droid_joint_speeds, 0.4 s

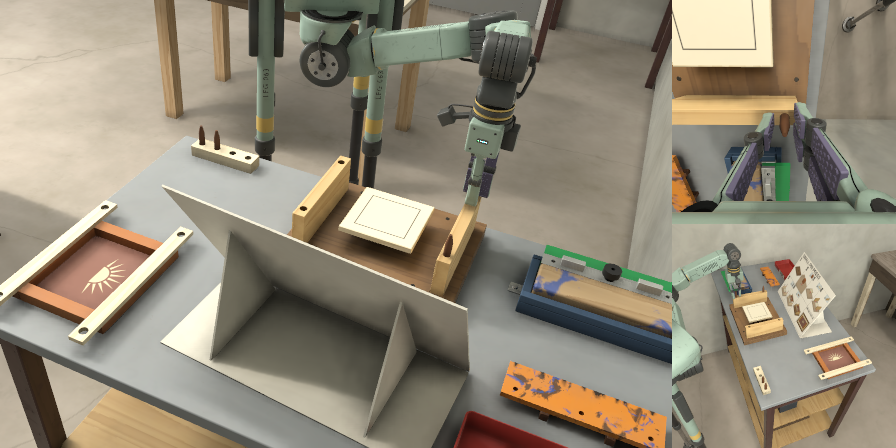R joints -71 107 74 88 73 106 97, 704 215 120, 1 0 -100, -88 48 0, 24. Torso joints 574. Base. Camera 1633 -150 792, -78 11 -62, 9 99 6

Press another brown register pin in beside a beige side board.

[0.03, 0.14, -0.12, -0.07, -0.13, 0.13, -0.05, 0.80, 0.000, 0.000, 0.000, 0.000]
